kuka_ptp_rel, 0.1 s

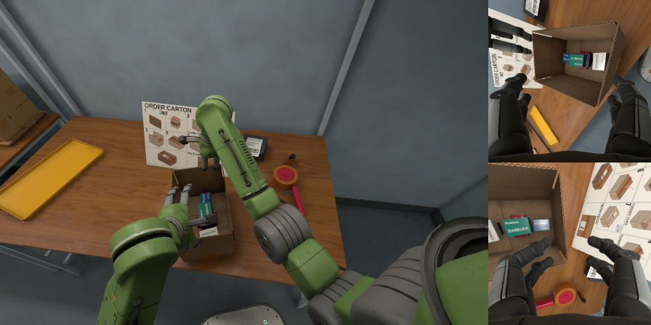R joints -22 8 64 50 46 -126 69, 597 19 256, 32 16 -93, 95 -5 31, 56, tips 18 -36 146, 18 36 147, -18 36 147, -18 -36 147. L joints -32 -68 79 119 25 -118 67, 373 86 287, 59 -8 -80, -81 -5 -59, 126, tips 18 74 146, 18 -74 146, -18 -74 146, -18 74 146. Torso joints 717. Base. Camera 106 -17 799, 63 -11 -77, -18 -98 0

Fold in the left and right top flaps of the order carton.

R: PTP_REL {A1 0.03, A2 -0.14, A3 0.11, A4 0.09, A5 0.06, A6 -0.06, A7 0.02}
R: GRIP(55.4)
L: PTP_REL {A1 -0.20, A2 -0.04, A3 0.02, A4 0.03, A5 -0.11, A6 -0.05, A7 0.16}
SET_base({forward 0.1, left 0.3, turn_left -0.03})
